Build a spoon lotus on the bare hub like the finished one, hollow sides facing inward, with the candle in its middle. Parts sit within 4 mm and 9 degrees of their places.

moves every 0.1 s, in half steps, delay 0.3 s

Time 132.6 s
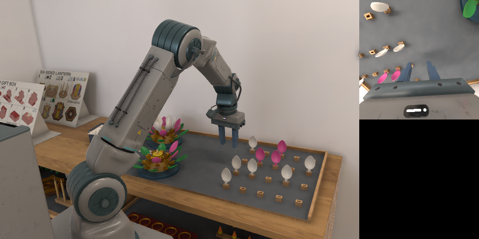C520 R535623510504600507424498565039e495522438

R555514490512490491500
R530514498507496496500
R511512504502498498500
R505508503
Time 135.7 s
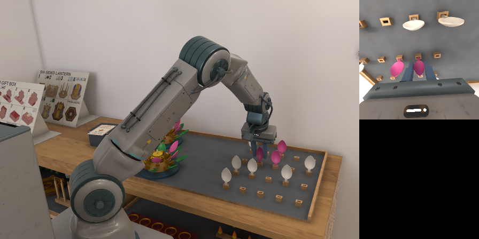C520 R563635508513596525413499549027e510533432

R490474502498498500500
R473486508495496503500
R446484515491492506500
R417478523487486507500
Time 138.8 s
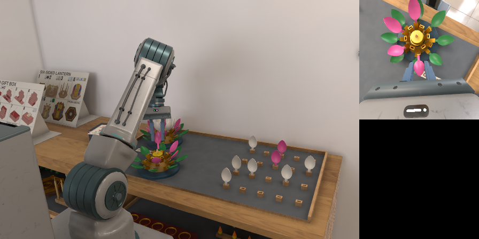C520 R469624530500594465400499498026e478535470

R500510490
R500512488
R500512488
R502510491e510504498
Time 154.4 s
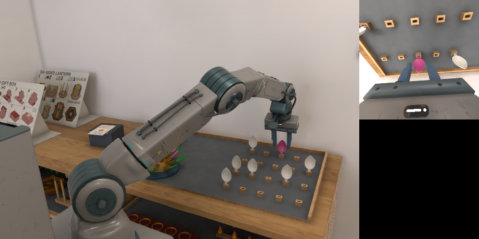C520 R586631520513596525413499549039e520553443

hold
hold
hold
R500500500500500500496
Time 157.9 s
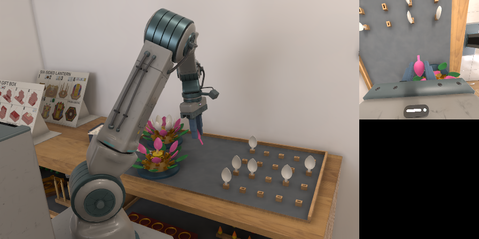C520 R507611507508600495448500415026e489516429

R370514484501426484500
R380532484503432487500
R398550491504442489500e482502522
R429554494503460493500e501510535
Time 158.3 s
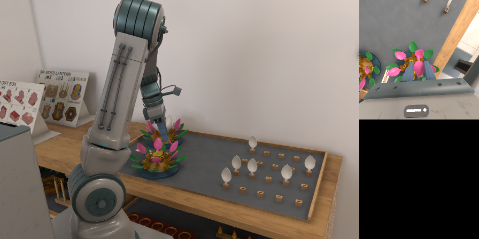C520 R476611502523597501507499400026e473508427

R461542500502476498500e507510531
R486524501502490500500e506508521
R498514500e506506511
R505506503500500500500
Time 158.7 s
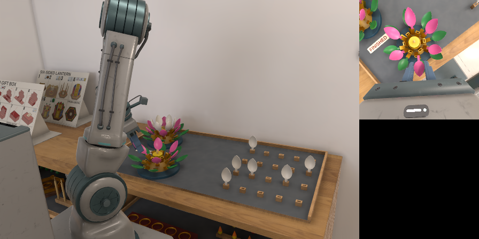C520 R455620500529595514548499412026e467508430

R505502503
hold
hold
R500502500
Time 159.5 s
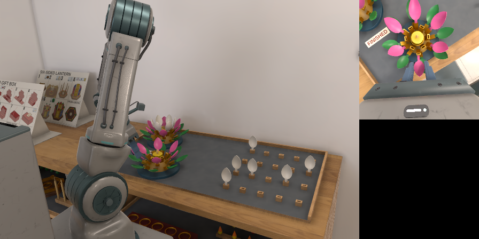C520 R453624500529594516552499414026e469509433

R502506502500502498500
R505510503500504498500
R507512505500504498500
R509510504
R509512504
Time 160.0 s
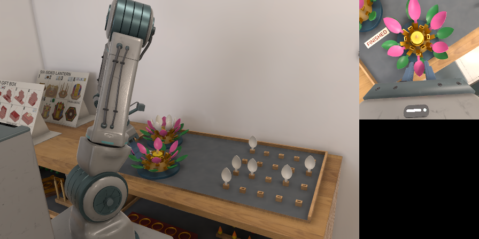C520 R454624500530594516551498414026e469509434

R509514504
R509512504
R507508505
R505504503
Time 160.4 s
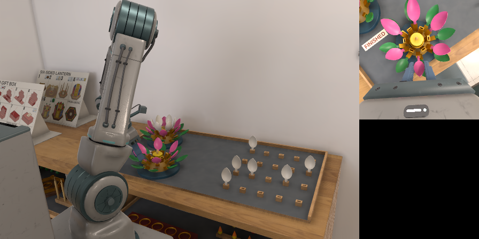C520 R455626501530594515550498413026e470511437

hold
hold
hold
R500500500500500500513
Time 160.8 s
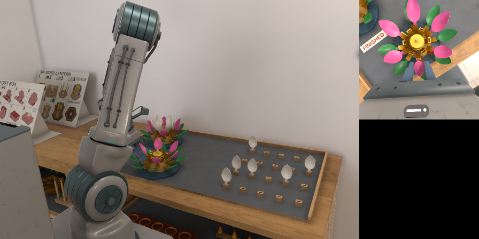C520 R457629502530594515550498413026e472512439

hold
hold
hold
hold
hold
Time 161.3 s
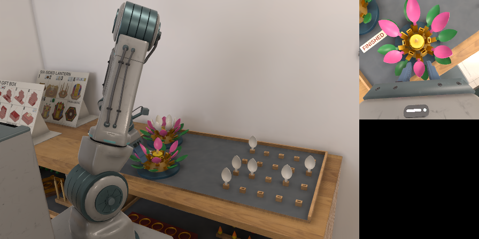C520 R457629502530594515550498413039e472512439

R493482497
R489464494
R486456491
R488460490
R496474493498504500500
R509488492498512502500
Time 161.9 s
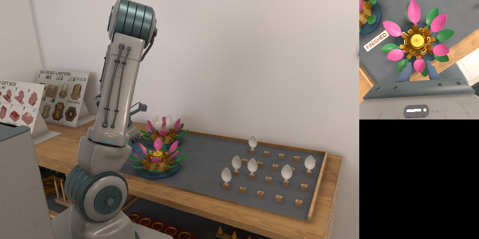C520 R455624501530594515550498413039e470510436

R532496485497532507500
R552496475497552513500
R570494465497572517500
R583496458498586521500e521498471
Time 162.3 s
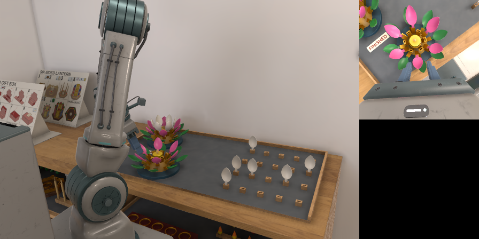C520 R455619500530595513544498410039e466507430

R587496455501592522500e522498469
R587500457505594522500
R586500460508594519500
R586502462512594518500
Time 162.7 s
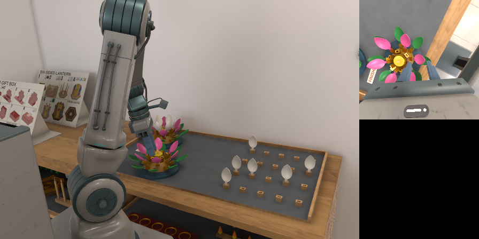C520 R471618492519598497490499400039e468507425

R588506463516594517500
R591508465517594513500
R591510467519594510500
R591512467522592506500
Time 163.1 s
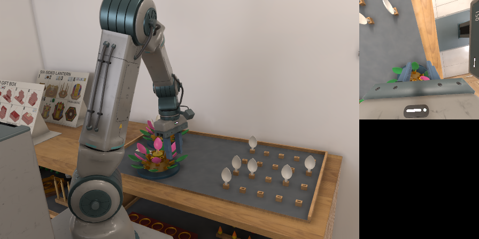C520 R489618484502600497429499430039e471506418

R593514466523592501500
R593516468520590500500
R584518472518578496500
R569520477515564495500
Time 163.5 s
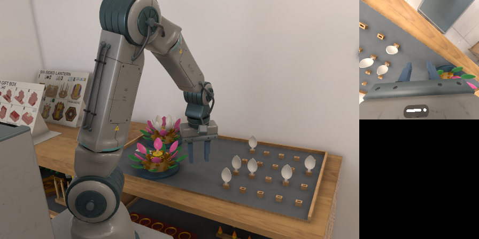C520 R508621476498599512400499492039e473506413

R542518487509540496500
R522516495504520497500
R510514500502508498500
R503510504
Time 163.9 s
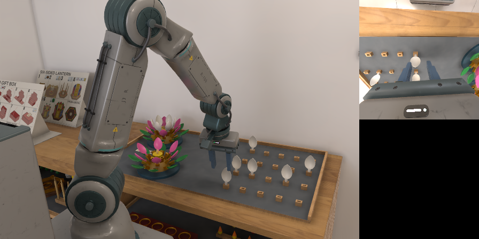C520 R525625471509597522410498544039e475506411

hold
R500502502
hold
hold
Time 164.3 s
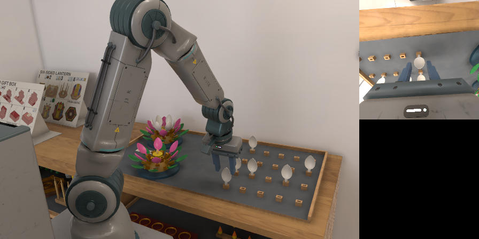C520 R526627471511597523413498549039e478507412

hold
R500502502496500501500
R502506502494500501500
R503514505495500503500
R503522505495500503500e528512508
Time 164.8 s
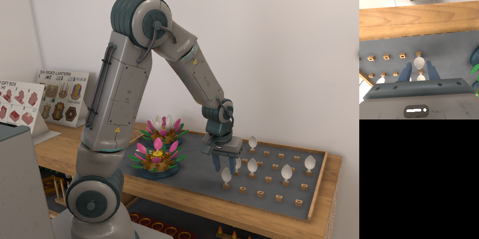C520 R526628471511597523413499549039e478507412

R504526507495498503500
R503524505496498503497
R501518504498500500500
R500510502
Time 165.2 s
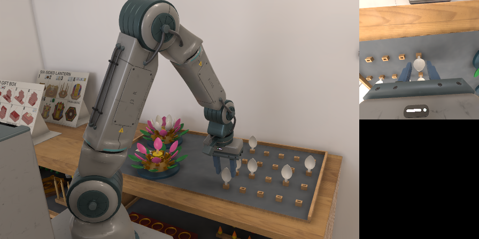C520 R527630472510598519413499549039e481509414

hold
hold
R500500500500500500496
hold
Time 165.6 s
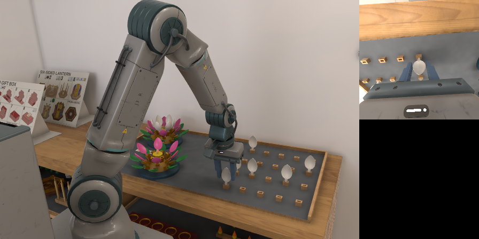C520 R527634473509598517413499549036e485511416

R500500500500500500496
hold
hold
R500500500500500500496
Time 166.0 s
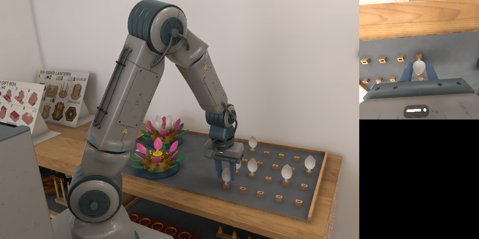C520 R528634473509598517413499549032e485511417

hold
R500500500500500500496
hold
R500498500500500500496
R500482500
R500462500
R500448498500500500496
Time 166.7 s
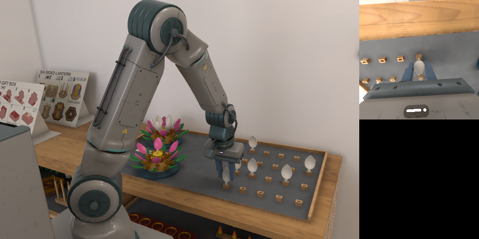C520 R528634473509598517413499549028e485511416

R498446500
R496464503500496500500
R491486504498486500500
R475496509496466501500
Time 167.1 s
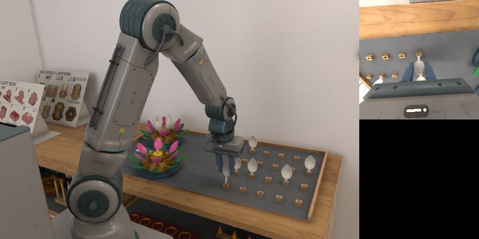C520 R527628473509598517413499549027e481509414

R458494515496444503500
R441492521494424501500
R432490525492410500500
R426490528490402500500e508502498
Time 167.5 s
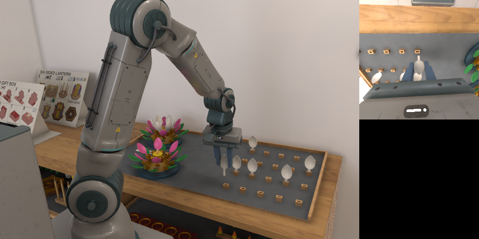C520 R525623474507598517407500538026e477507413

R426490528491400498500e512504500
R430488525493400497500
R430488525493400495500
R430488527492398493500
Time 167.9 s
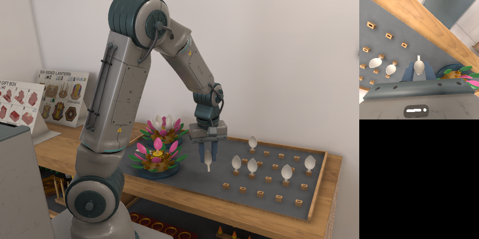C520 R511620479497599513403500476026e477507412

R430488529494398493500
R430488529496400493500
R430488527499402494500e512508510
R430488529501400494500e517510511
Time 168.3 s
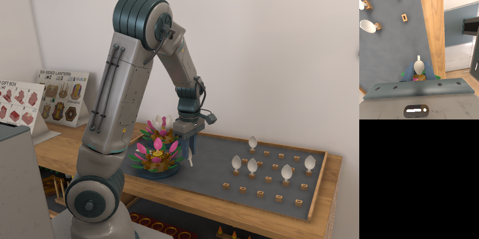C520 R498618484494600505437500422026e479508414

R432488528503400493500e519510512
R431488531503402493500e522510516
R433490530505404493500e524514519
R442498526505416495500
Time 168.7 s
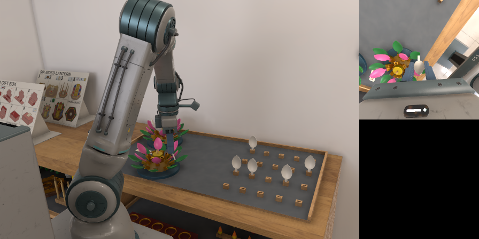C520 R481615490498600499516500401026e481509416

R454506522504432497500
R471516516502456500500
R486522509502478500500
R495520505502492500500
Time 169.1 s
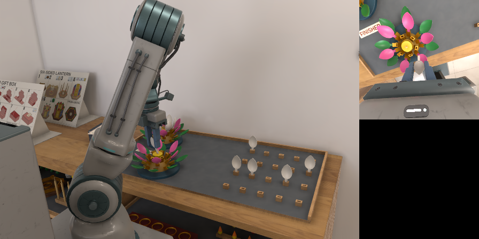C520 R468613496503600503575500434026e486512420

R498512502
R502506502
hold
hold
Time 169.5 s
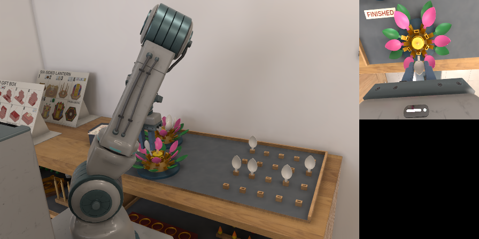C520 R464617499503600505588500452026e489515425

R500500502
hold
hold
hold
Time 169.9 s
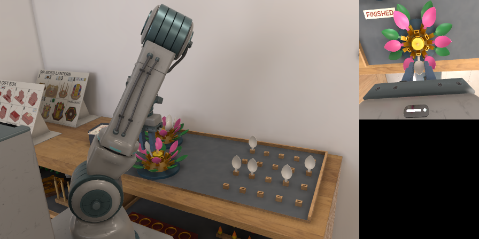C520 R464618499503600505588500452026e490515425

R500504500500498498500
R500508502500496498500
R501512504500496498500
R503512504
R503514504
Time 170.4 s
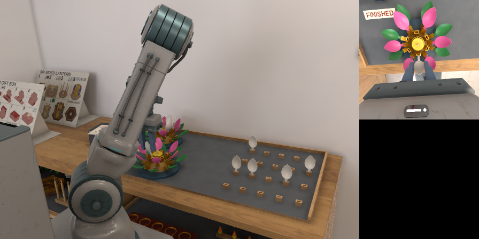C520 R464618499503600505588500452026e490515426

R503516505
R503516505
R503512504
R502506502
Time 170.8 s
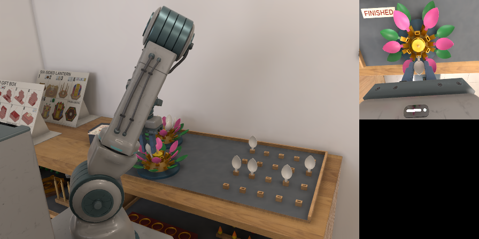C520 R464621500504600505589499454026e490516428

hold
hold
R500502500500500500510
hold
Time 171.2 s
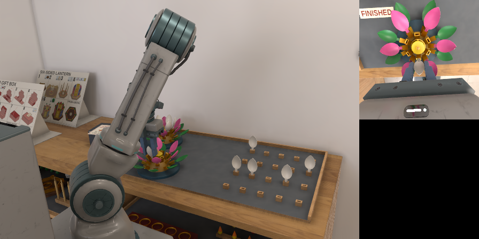C520 R465624501504600505589499454026e491517430

hold
hold
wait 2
R498480500
R498460498
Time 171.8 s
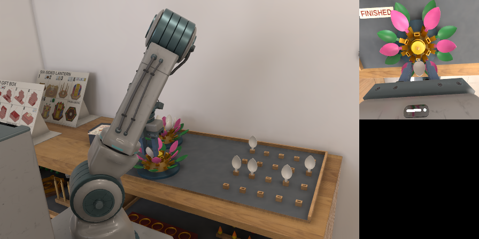C520 R465624501504600505589499454036e491517430

R499452496
R499456496
R502474498500504500500
R510492498498514500500
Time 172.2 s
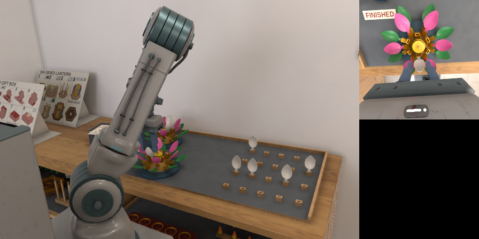C520 R464620501504600505589499454036e490516428

R527504494496534503500
R545506491495556505500
R561510487493578508500
R572512485494592509500
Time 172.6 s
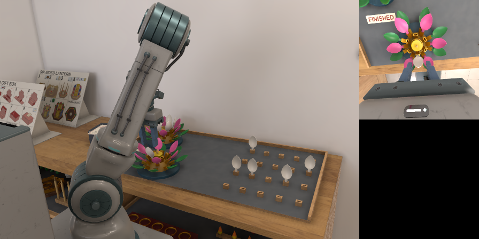C520 R465614500504600504587499450036e488514424

R577512486496598511500
R577510486496600511500
R577512488499602513500
R578512490500602512500
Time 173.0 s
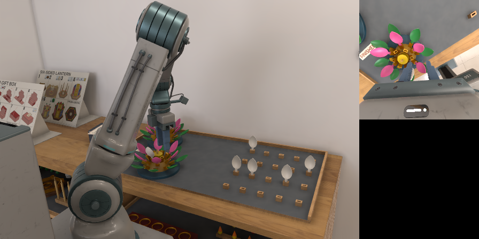C520 R479616498498600499541499409036e488513423

R580512490504600511500
R578512492506600511500
R580512491508600511500
R582510491510600508500
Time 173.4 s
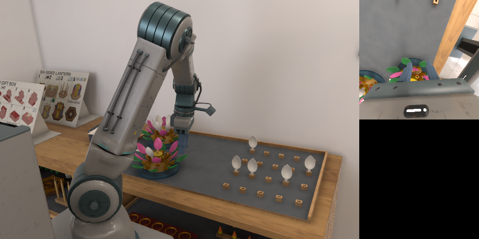C520 R496619495489599502468499405036e489514420

R582510491511600506500e500498488
R582510493513600503500
R584512491513600501500
R584510491512598500500
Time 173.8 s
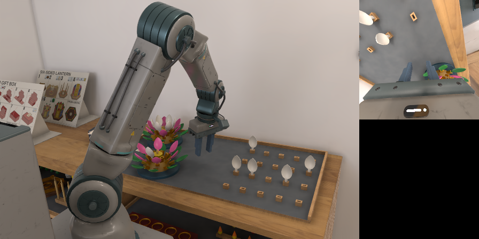C520 R511621494488598515417499444036e489513417

R574512493512586500500
R562512495510568498500
R540514498505544497500
R521514502502524498500
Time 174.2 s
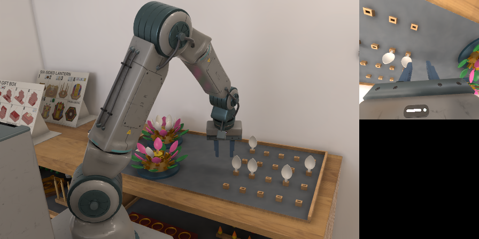C520 R530624491505596528402499522036e488513418

R507512503
R502508502
R500506500
R500504500
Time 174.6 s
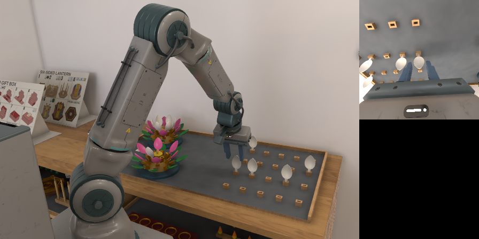C520 R538627491515595528413499549036e487513422

hold
hold
hold
R500502502498500500500
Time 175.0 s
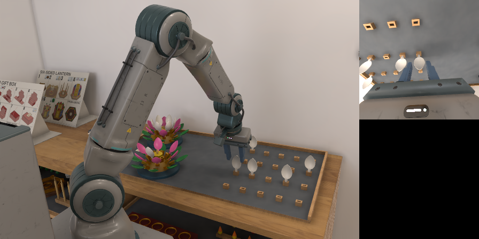C520 R538628491515595528413499549036e488514423

R501506504496500503500
R504514507495500503500
R506522509495500503500
R504524509
R504524507496500501500
R503516504498500500500
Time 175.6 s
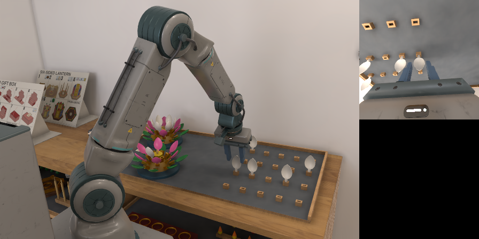C520 R538630492513596526413499549036e489515425

R502510502
R500504500
hold
hold
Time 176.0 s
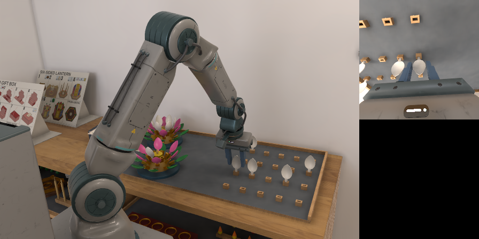C520 R539634494512597523413499549036e492518428

R500500500500500500496
hold
hold
R500500500500500500496
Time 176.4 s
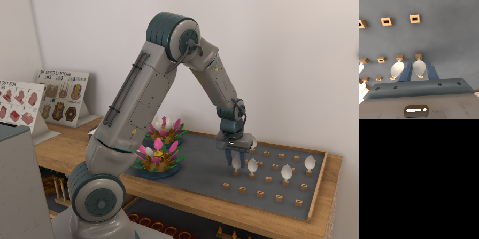C520 R539635494512596523413499549036e493518429

hold
hold
R500500500500500500496
hold
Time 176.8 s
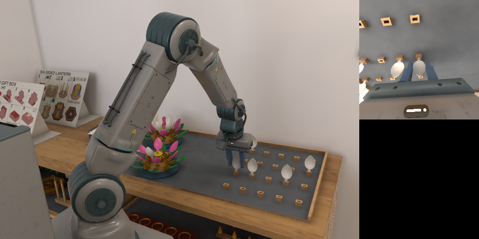C520 R539635494512596523413499549032e493518429

R500500500500500500496
hold
R500500500500500500496
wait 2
R500480500500500500496
R500460500
R500446500
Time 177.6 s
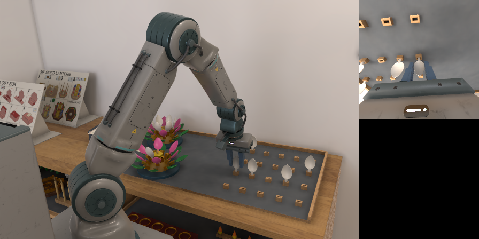C520 R539635494512596523413499549027e493518429

R500448500500502500500
R496460501500506500500
R486474501498514502500
R465472501496534503500
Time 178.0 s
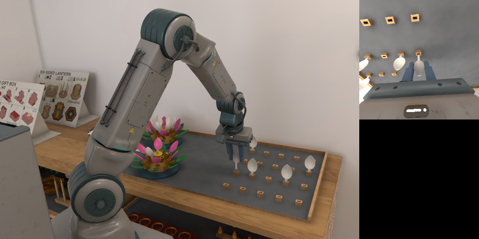C520 R539628494512596524413499549026e490515426

R444456504495556505500
R417444505493578508500
R403444504492594510500
R397452505494602511500
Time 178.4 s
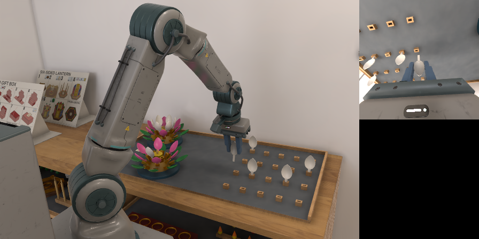C520 R537622494513597522417499556026e483512426

R395464506497604513500
R393480506499604515500
R391492508501604514500
R392506510505602513500
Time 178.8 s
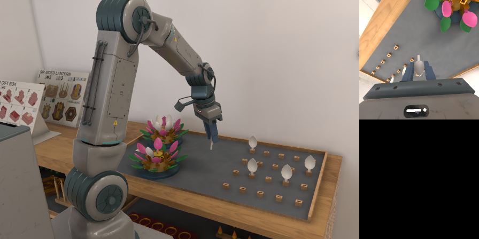C520 R520611495517598507462499593026e466506428

R396520511507600513500
R408532511506588511500
R426540509506570509500
R453542508505546505500
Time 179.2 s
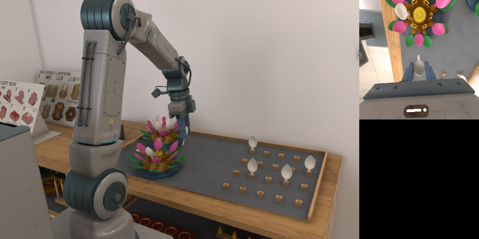C520 R494607497508600496545500589026e458505428

R475538505505524503500e509506512
R489526504502510502500
R498512502
R498504502
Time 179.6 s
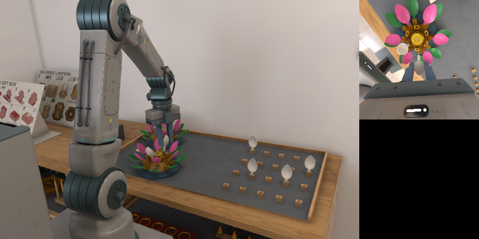C520 R479614499501600498582501558026e456506431

hold
R500502500
hold
hold
